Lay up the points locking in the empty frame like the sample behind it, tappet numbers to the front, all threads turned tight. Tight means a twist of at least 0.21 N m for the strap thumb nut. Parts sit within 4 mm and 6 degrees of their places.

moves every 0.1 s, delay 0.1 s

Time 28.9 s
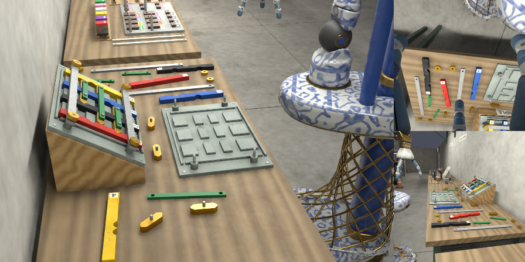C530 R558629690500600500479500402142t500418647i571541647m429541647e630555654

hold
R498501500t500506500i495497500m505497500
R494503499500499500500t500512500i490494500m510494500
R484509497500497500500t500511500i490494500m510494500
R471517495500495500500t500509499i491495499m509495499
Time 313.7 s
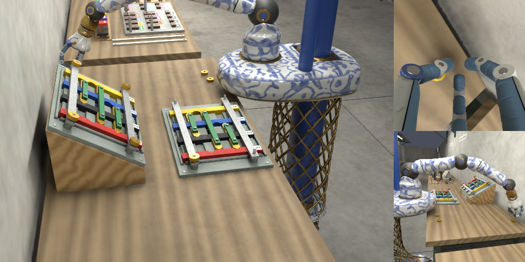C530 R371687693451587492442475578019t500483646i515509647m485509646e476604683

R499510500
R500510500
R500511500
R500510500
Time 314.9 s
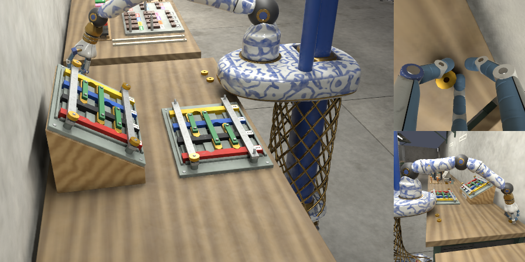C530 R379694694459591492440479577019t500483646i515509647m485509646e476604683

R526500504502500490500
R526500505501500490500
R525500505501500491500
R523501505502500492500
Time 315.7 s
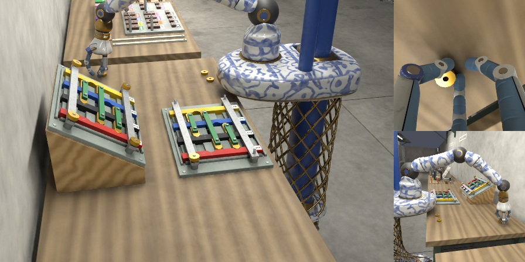C530 R398695698479598496437489577019t500483646i515509647m485509646e479593681

R497496499
R497491499
R498487500
R499486500
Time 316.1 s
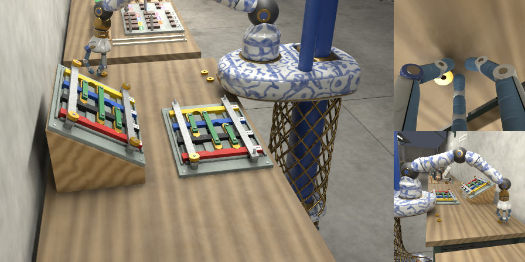C530 R397691697480598496436490577019t500483646i515509647m485509646e480593680

R499487500
R500492500
hold
hold
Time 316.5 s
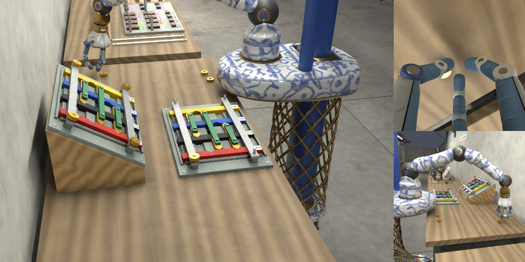C530 R397688697480598497436490577019t500483646i515509647m485509646e480591680

hold
R501499500500497499500t500494500i505503500m495503500
R503499500501493498500t500488500i510506500m490506500
R507498502504485495500
R510496504505476492500
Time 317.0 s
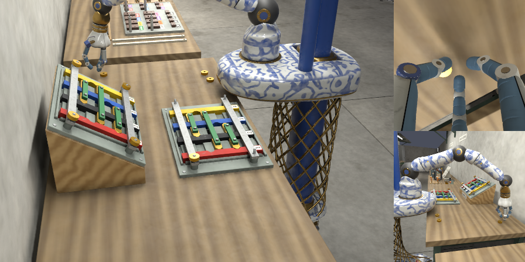C530 R398687697483598496430491571033t500475646i521512647m479512646e480592681

R512495504505472490500
R512496504504473490500
R509498502502481493500
R505499502501490496500
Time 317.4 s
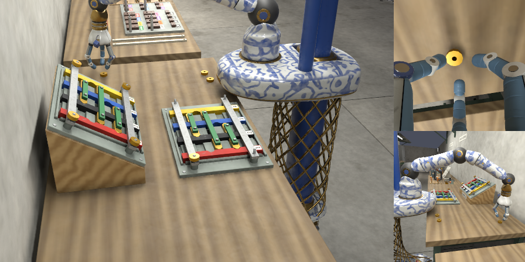C530 R403686699497600499408498539042t500471646i525514647m475515647e479595682

R502499501501496498500
hold
hold
hold
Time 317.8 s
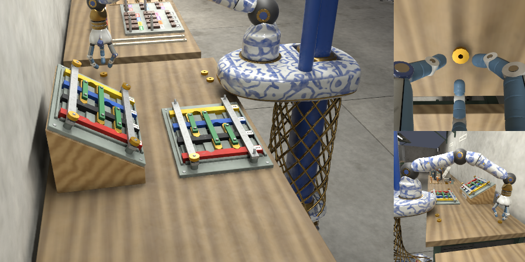C530 R404685699500600500406500533042t500471646i525514647m475515647e479596682

R499505499
R499510497
R499513497
R500512499
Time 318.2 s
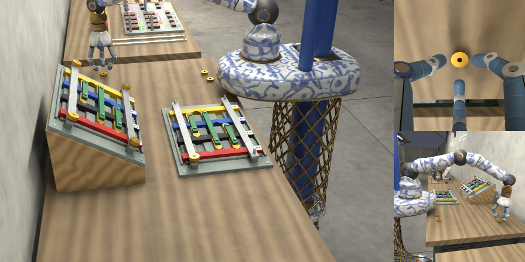C530 R403689698500600500406500534042t500471646i525514647m475515647e478598682

R500512500
R500511500
R500510500
R500508500
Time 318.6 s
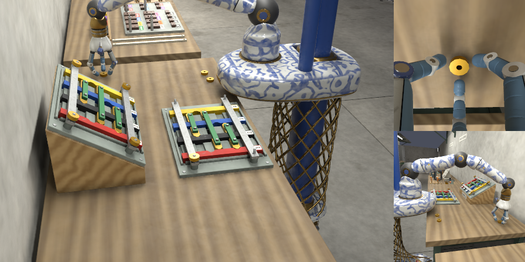C530 R403694698500600500406500534042t500471646i525514647m475515647e477601682

R500504500
hold
Rt500502500i497499500m502499500
Rt500504500i495497500m504497500
hold
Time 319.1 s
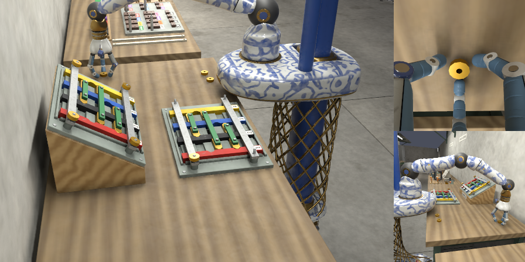C530 R403695698500600500406500534040t500472646i524514647m476514647e477601682

Rt500504500i495497500m504498500
Rt500504500i495497500m504498500
Rt500504500i495497500m504498500
Rt500504500i495497500m504498500
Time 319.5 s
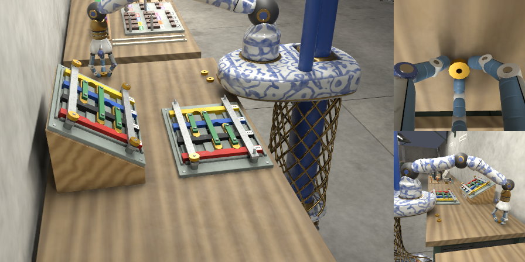C530 R403695698500600500406500534029t500477646i519511647m480512647e477601682

Rt500499500i499500499m504497500
Rt500505498i492495496m507496497
Rt500511495i484491491m514492492
Rt500512495
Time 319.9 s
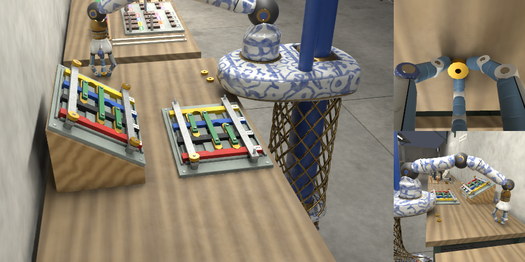C530 R403695698500600500406500534025t500478646i517509647m482510647e477601682

hold
Ri486493493
Rm514493493
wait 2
R501496500
R502490498500498500500
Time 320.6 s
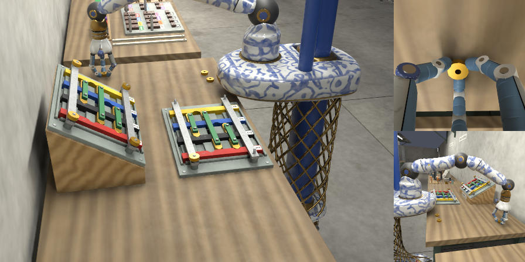C530 R403695698500600500406500534023t500479646i516509646m483510646e477601682

R507478492500490500500
R514466484500481500500
R524460474500469500500i485492492m515492492
R533462466500458500500t500513495i483491491m517490491
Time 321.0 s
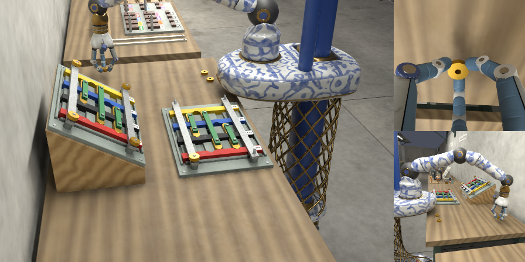C530 R406686695500600500402500520023t500479646i516509646m483510646e480591680

R537473460500452500500t500514493i481490489m518489489
R539485459500450500500t500515493m519489489
R539494459500450500500i481490489
R539498458500449499500
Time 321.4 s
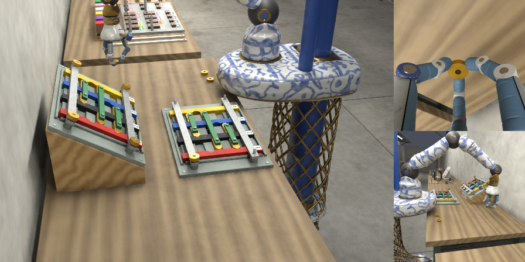C530 R423675677499600500416499446022t500480646i516509646m483510646e495568675

R539499458500449499500
R538499459500450499500
R539499459500450500500
R539500459500450500500
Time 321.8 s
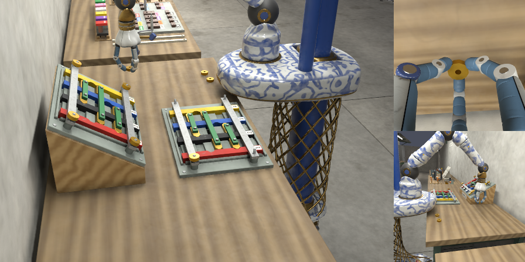C530 R440674659500600500476500403022t500480646i516509646m483510646e503559673

R538500459500450499500
R538499459500450499500
R538499460500450500500
R538499460499451500500
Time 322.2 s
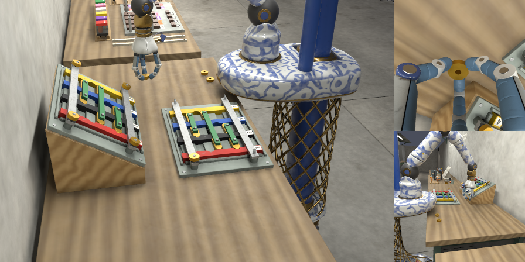C530 R455674643500600500542500409022t500480646i516509646m483510646e508556670

R538500460499451499500
R537501460500451499500
R534504463500456500500
R528507470500463500500
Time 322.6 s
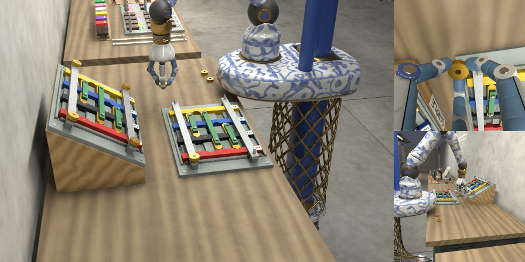C530 R473675623500600500595500470022t500480646i516509646m483510646e511554666

R519508481499476500500
R509507490499488499500
R504504496500495499500t500512495i484492492m517490491
R501501499500499500500t500509496i487494494m514492493
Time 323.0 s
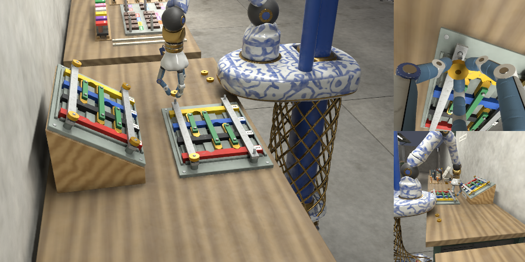C530 R480678615500600500600500501022t500480646i516509646m483510646e509556663

hold
hold
Ri486493493
hold
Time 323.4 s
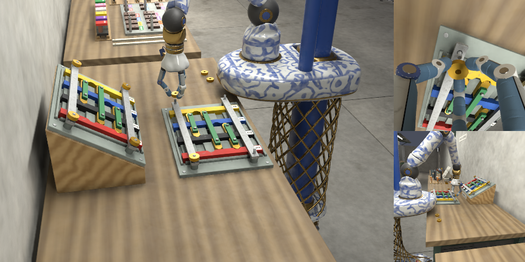C530 R480678615500600500600500501023t500480646i516509646m483510646e509556663

R499500501
hold
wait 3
R500501502
R500503504
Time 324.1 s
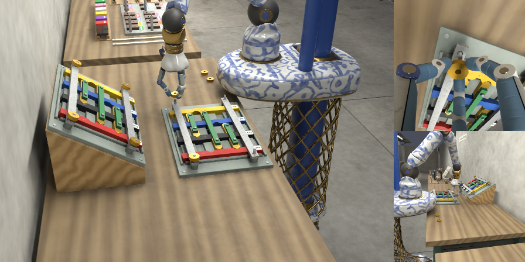C530 R480678615500600500600500501023t500480646i516509646m483510646e509556663

R500504504
R500505503
R500505502
R499505501
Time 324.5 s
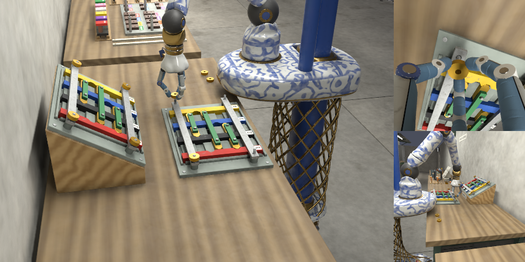C530 R480680617500600500600500501023t500480646i516509646m483510646e508557663

R499505501
R500505500
R500505500
R500505500
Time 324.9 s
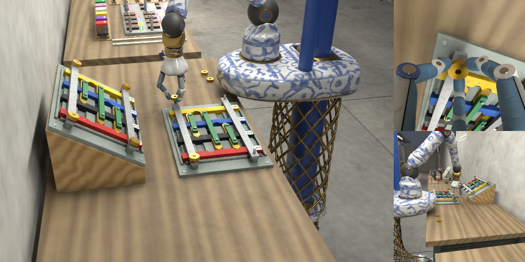C530 R480682617500600500600500501023t500480646i516509646m483510646e507557663

R500504500
R500504500
R500502500
hold
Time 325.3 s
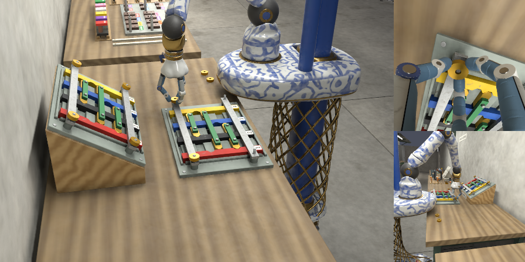C530 R480684617500600500600500501023t500480646i516509646m483510646e505559662

R500500500t500512494i483492491m517490490
hold
Rt500512495
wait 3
R501500499500525500500t500510496i486494493m514492492
R501500499500550500500
R502500499500559499500i485493493m515491492
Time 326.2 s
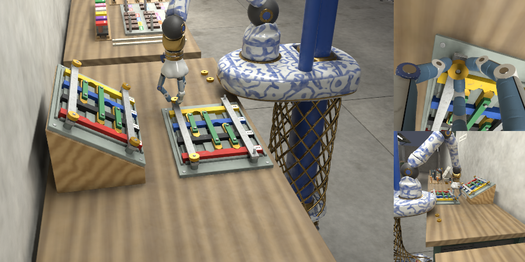C530 R480684617500600500599500487023t500480646i516509646m483510646e506558661

R502500499500560499500t500512494i483492491m517490490
R501501498500560500500t500514493i481492490m519489489
R502501498500559500500t500515493i481491489m520489488
R501500498500559499500
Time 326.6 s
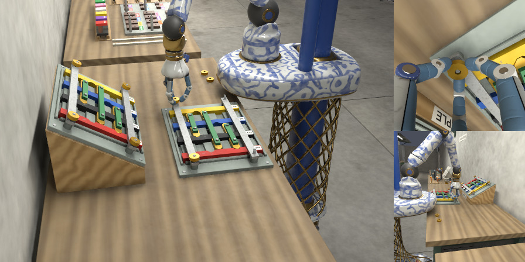C530 R480684617500600500542500409022t500479646i515508646m482509646e512556653

R501501498500560499500i482492490
R501501498500560499500
R501501498500559499500
R501501498501559499500
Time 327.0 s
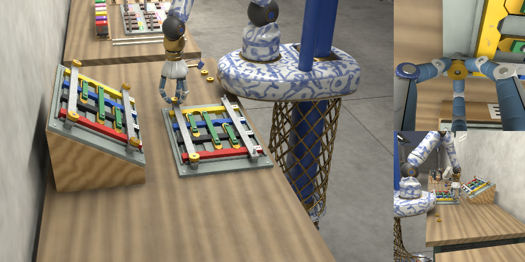C530 R479684617500600499455499411022t500480645i515508646m482509646e516555647

R501501497501560499500
R501501498500560499500
R501501498500559499500
R501501498500559499500
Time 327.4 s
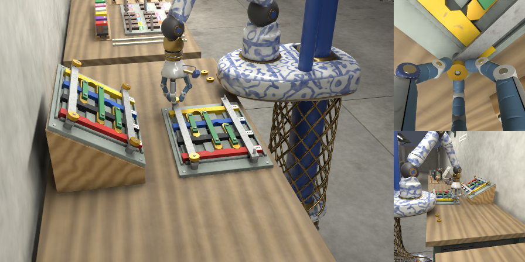C530 R479684617500600499402500479022t500481645i514509646m481510646e520555641

R501501498501559499500
R502501499501560499500e512504481
R502502499500560499500t499512494i484489491
R502502499500559499500
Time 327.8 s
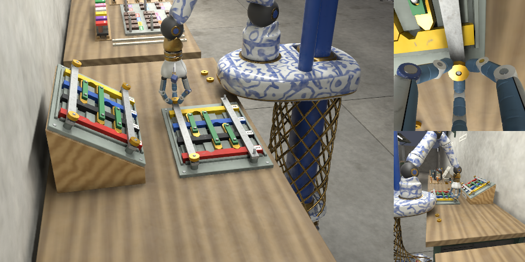C530 R479684617500600500423500563022t500482645i514510646m482512646e525556634

R502502499501559499500t500508496i486491493m516489492
R502502499501560499500t500503499i494497498m505496498
R502502499501556499500t500499500i499501499m499500500
R502502499500535499500i499501499m498500500
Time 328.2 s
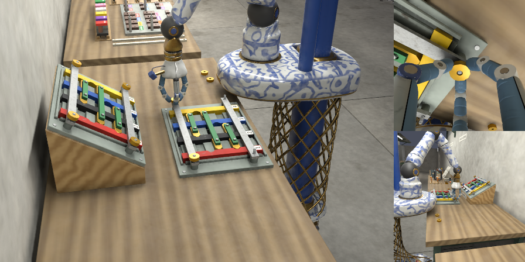C530 R478684617500600500490500599023t500482645i516510647m483513646e528558629

Rt500498500i499501499m497500500
Rt500497500i499501499m497500500
Rt500494500i503503499m495501500
R502501500t500494501i505503500m496501500
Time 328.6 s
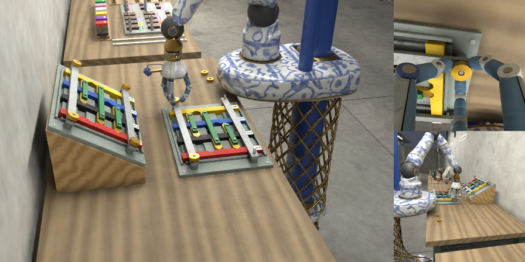C530 R478684617500600499521501598030t500479645i520512647m479514646e530559627

Rt500495501i505503500
R501500501500487500500t500497501i503501500m499500500
R502500501500463500500i501499500
R502500501500446500500
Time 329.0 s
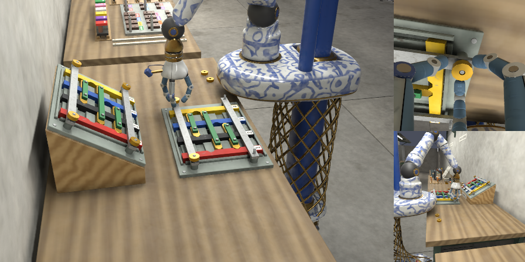C530 R479685617500600500513500599040t500473646i525515646m476514646e529559627

R501499501499441500500
R500499501499440501500
R500499501499440501500t500499500
R500499500499441500500
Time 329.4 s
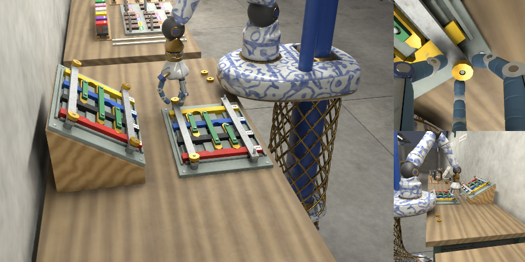C530 R480685617500600500426500567040t500473646i525514646m476514646e524556636

R499499500499441500500
R499499501499441500500
R500499501499440501500
R500500500499440501500
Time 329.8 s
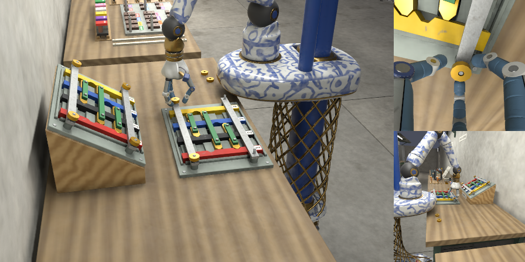C530 R480684617501600500401501485040t500472646i525514646m476514646e520555642

R500500500500441500500
R500500500500441500500
R500499500499441500500
R500499501499441500500
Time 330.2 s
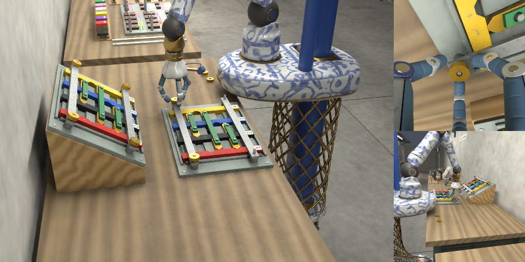C530 R480685617501600500450500413040t500472646i525514646m476514646e515555648

R500500501500441501500
R500501500500440501500
R500500500500440500500
R500500500499441500500
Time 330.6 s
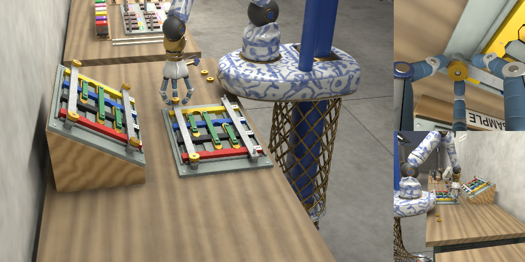C530 R480685617500600500537500407040t500472646i525514646m476514646e511556654

R500500500499441500500
R500500500500441500500t500504500i496498500m504498500
R500500500500441500500
R500500500499454500500t500504500i496498500m504498500
